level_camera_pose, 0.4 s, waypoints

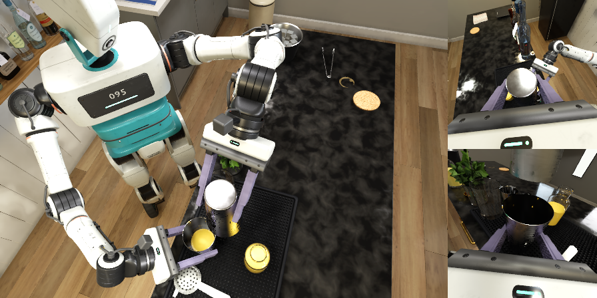R -88 783 164, 79 50 35, 41 0 -91, 74. L -37 533 177, -29 75 -59, -90 0 43, 71. Camera 834, -4 86 51, 100 5 0
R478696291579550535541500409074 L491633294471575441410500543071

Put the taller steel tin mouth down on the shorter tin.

R478696291579550535541500409056 L475636288464575444415500553053
